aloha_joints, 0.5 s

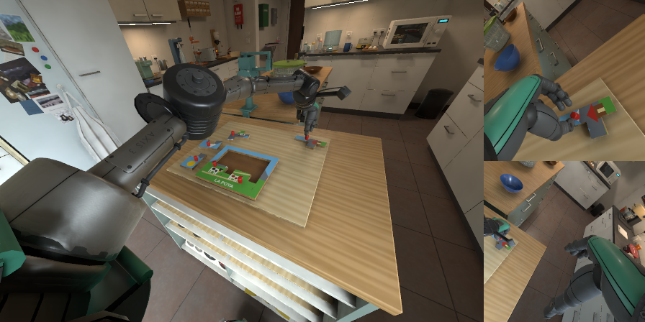R joints 142 12 -79 47 -95 102 -145, 565 -78 459, 0 0 -100, 100 0 0, 96, tips 15 -12 123, 21 106 124, 4 106 125, -13 107 122, -28 104 102. L joints 114 13 -123 44 103 -48 33, 759 134 59, 0 -1 -100, -100 0 0, 19, tips 15 -30 124, 24 -64 125, 7 -64 125, -10 -41 66, -21 -40 59. Torso joints 202. Base. Head 31 30. Camera 156 46 381, 64 44 -62, 50 -86 -9
[1.997, 0.221, -2.151, 0.762, 1.791, -0.833, 0.576, 0.20, 0.015, -0.030, 0.124, 0.024, -0.064, 0.125, 0.007, -0.064, 0.125, -0.010, -0.041, 0.066, -0.021, -0.040, 0.059, 2.471, 0.209, -1.370, 0.824, -1.665, 1.780, -2.530, 1.00, 0.015, -0.012, 0.123, 0.021, 0.106, 0.124, 0.004, 0.106, 0.125, -0.013, 0.107, 0.122, -0.028, 0.104, 0.102, 0.202, 0.000, 0.000, 0.000, 0.536, 0.525]

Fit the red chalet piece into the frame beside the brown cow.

[1.970, 0.226, -2.158, 0.777, 1.764, -0.799, 0.600, 0.10, 0.015, -0.035, 0.124, 0.024, -0.059, 0.125, 0.007, -0.059, 0.125, -0.010, -0.041, 0.065, -0.021, -0.040, 0.059, 2.471, 0.209, -1.370, 0.823, -1.665, 1.779, -2.530, 1.00, 0.015, -0.012, 0.123, 0.021, 0.106, 0.124, 0.004, 0.106, 0.125, -0.013, 0.107, 0.122, -0.028, 0.104, 0.102, 0.202, 0.000, 0.000, 0.000, 0.536, 0.525]
